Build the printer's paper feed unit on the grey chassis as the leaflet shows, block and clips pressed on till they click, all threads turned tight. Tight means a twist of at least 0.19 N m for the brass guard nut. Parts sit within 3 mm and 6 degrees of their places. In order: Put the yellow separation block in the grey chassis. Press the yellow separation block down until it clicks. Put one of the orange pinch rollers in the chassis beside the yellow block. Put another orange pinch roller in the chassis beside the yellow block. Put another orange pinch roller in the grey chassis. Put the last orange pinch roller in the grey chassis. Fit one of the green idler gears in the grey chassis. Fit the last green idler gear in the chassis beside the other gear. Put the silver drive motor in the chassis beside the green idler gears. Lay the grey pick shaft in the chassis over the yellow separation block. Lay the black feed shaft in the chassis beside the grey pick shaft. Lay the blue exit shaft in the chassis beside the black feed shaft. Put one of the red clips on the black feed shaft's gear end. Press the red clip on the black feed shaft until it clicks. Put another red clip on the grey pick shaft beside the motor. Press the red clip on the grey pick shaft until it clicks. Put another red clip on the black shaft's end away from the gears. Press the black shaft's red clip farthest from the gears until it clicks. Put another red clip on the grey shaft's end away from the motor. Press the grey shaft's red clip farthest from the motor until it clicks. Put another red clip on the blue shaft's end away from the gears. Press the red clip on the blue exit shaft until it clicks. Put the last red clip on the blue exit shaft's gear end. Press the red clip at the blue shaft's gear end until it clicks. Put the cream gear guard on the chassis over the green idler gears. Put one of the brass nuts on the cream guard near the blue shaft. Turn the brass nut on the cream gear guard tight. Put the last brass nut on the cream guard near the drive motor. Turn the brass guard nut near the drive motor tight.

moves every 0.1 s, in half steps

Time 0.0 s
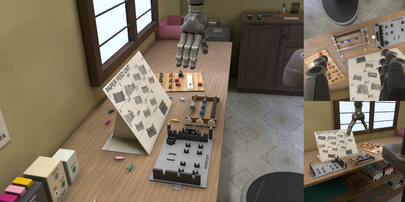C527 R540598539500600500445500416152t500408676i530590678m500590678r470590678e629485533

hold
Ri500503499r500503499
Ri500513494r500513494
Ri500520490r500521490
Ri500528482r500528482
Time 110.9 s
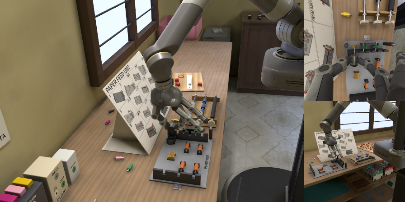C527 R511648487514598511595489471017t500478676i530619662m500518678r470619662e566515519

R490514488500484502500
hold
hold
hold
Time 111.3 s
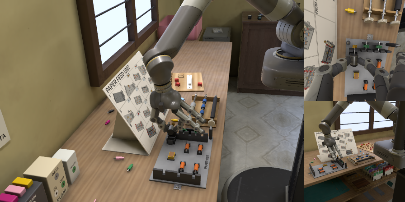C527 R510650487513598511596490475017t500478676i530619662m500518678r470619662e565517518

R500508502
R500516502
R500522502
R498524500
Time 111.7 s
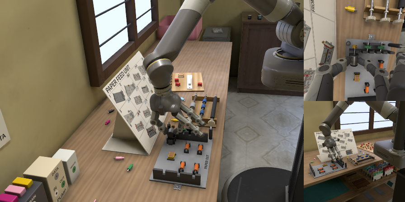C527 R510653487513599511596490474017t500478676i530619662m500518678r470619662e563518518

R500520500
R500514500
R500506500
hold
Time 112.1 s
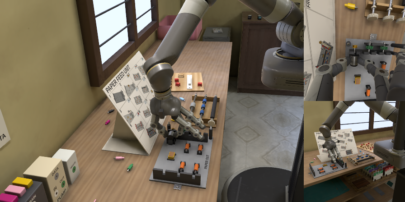C527 R510656487513599511596490474017t500478676i530619662m500518678r470619662e562520518

hold
Rt500507498i500504497m500489496r500503497
Rt500501500i500499500m500499500r500499500
Rt500498500i500499501m500501500r500499500
Rt500497500m500502500r500499501
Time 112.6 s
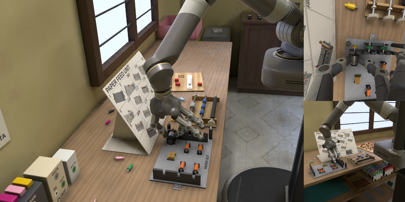C527 R510656487513599511596490474020t500477676i530620661m500520679r470619661e562520518

Rt500496500m500503500
hold
Ri500501499m500503500r500501499
Ri500503497r500503498
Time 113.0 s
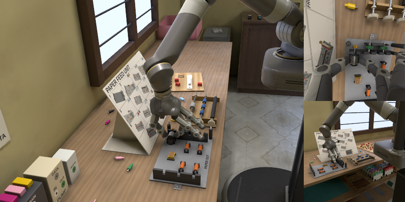C527 R510656487513599511596490474026t500474676i530620661m500523679r470620661e562520518

Ri500504496r500504497
Ri500504496r500504497
hold
hold
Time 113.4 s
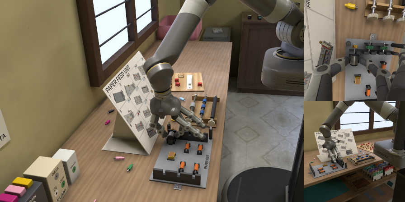C527 R510656487513599511596490474027t500474676i530624657m500524678r470624658e562520518

R500480500i500501499
R504458499
R525434494
R546424490
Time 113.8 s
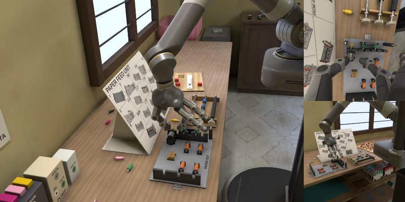C527 R513645486513599511596491475027t500474676i530624657m500524678r470624658e566514519

R547450488
R534486492500500498500
R515504495
hold
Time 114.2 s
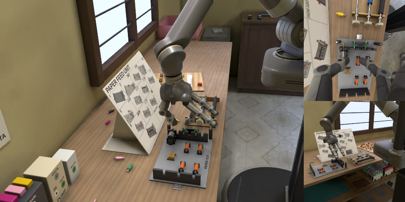C527 R520641484513599511596490475027t500474676i530624657m500524678r470624658e572508519

hold
hold
Rt500499500m500501500
Rt500490503i500496504m500510502r500496503
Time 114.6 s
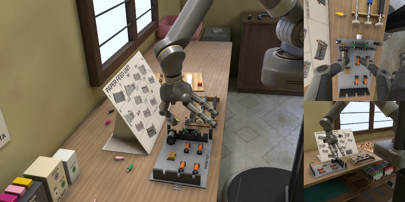C527 R520641484513598511596490475028t500473676i530624657m500524678r470624658e572509519

Rt500469507i500485512m500527505r500486510
Rt500448504i500474518m500550503r500479515
Rt500443498i500471518m500552499r500474515
Ri500478511r500483508
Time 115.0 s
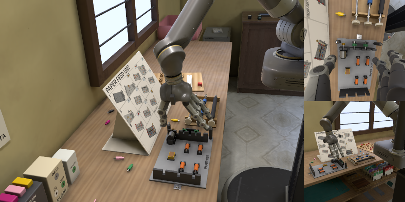C527 R520641484513598511596490475113t500431683i530603673m500568683r470600675e572509519

Rt500476493m500523494
Rt500489496m500511497
Rt500495497r500500498
Ri500501499m500503498r500503498
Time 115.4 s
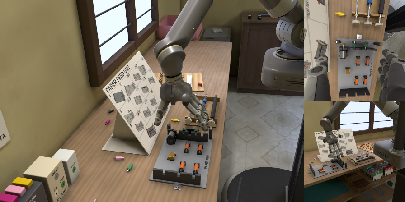C527 R520641484513598511596490475152t500408677i530590678m500590678r470590678e572509519

Rt500494496i500493502m500494502r500495501
Rt500514505i500490503m500490503r500490503
Rt500514505m500490503r500490503
Rt500514506i500490503m500490503r500490503
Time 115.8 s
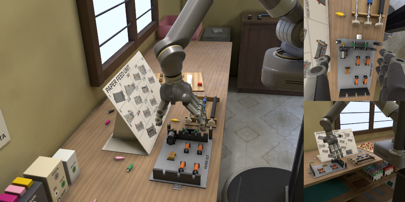C527 R520641484513598511596490475141t500417679i530581680m500581681r470582680e572509519

Rt500514505i500490503m500490503r500490503
Rt500514504i500490502m500490502r500490502
Rt500515504i500490502m500490502r500490502
Rt500515504i500490502m500490502r500490502
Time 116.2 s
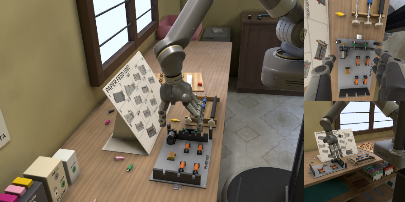C527 R520641484513598511596490475116t500431684i530570683m500570683r470571683e572509519

Rt500515503i500490502m500490502r500490502
Rt500513502i500490501m500490501r500490501
Ri500490501m500490501r500490501
Rt500506500i500490501m500490501r500490501
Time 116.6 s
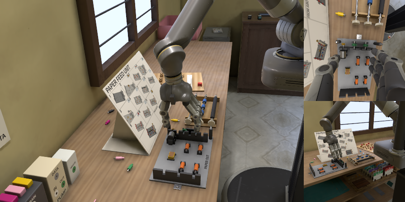C527 R520641484513598511596490475093t500443686i530560684m500560685r470561684e572509519

R503500507t500480495i500517495m500517495r500516495
R509502530498500500500t500475490i500514494m500515493r500513494
R518504560496500499500i500513494m500514493r500512494
R526504592494502501500t500491492i500501496m500502496r500500496
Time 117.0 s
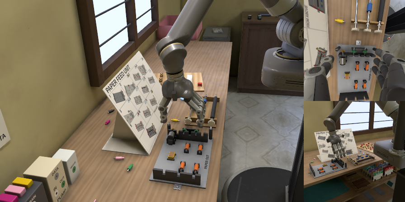C527 R522642493513599509596489475124t500423679i530570679m500570679r470570679e573506523

R531504609492502501500t500507496i500494498m500493498r500493498e528466560
R534504616492502499500t500518498i500491499m500490499r500490499
R534504616492502499500i500489500m500489500r500488500
R534506616492500501500i500488500m500487500r500487500
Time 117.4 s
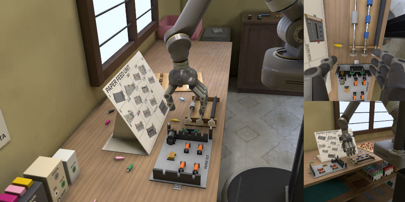C527 R530643519513599502596488474099t500438676i530560678m500560678r470559678e579499538

R534510616494500501500i500488500m500487500r500487500
R534512614494502499500t500504500i500488500m500488500r500488500
R531512607494502499500t500506500i500488500m500488500r500488500
R524518580t500509500i500488500m500488500r500488500
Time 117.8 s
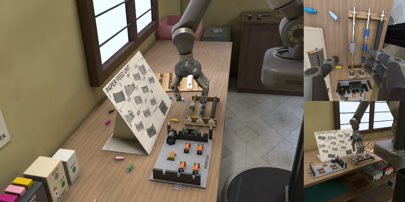C527 R537646544513599497596487474080t500442676i530546678m500546678r470544678e585497552

R514522547498500500500t500510500i500488500m500488500r500488500e496510536
R505516517t500511500i500488500m500488500r500488500e494510523
Rt500512500i500488500m500488500r500488500
R500498500t500512500i500488500m500488500r500490500
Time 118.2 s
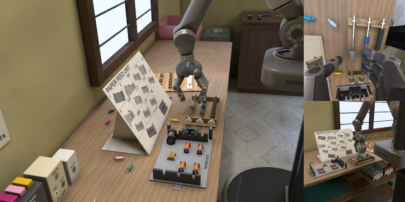C527 R538649547513599496596486474054t500454676i530532678m500532678r470530678e584498558

Rt500512500i500495500m500495500r500495500
Rt500512500i500495500m500496500r500497500
Rt500512500m500498500r500498500
Rt500502500
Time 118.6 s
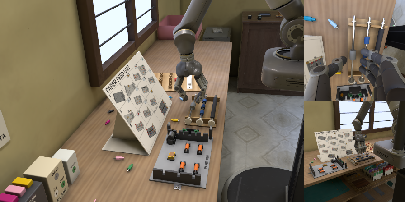C527 R538649547513599497596487474036t500467676i530526678m500526678r470526678e584498557

Rt500505498i500496499m500496499r500496499
Rt500505500i500499500m500499500r500499500
Rt500507498i500498499m500498499r500498499
Rt500500501i500501501m500501501r500501501
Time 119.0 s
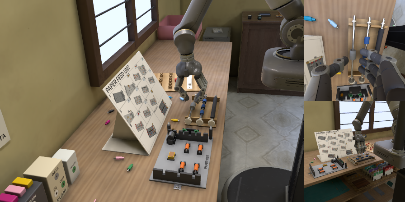C527 R538649547513599497596487474030t500471675i530524678m500524678r470524678e584498557

Rt500501500i500499500m500499500r500500501
Rt500505499i500497500m500497500r500498500
Rt500501500i500501500m500501500r500501500
hold
Rt500499501
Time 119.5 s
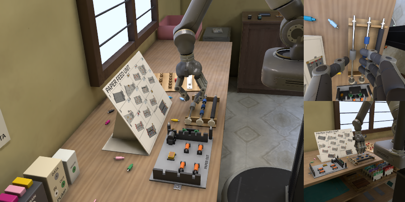C527 R538649547513599497596487474029t500473675i530525678m500525678r470525678e584498557

R500504500
R500514500
R500526500e481518517
R500536502e475526528
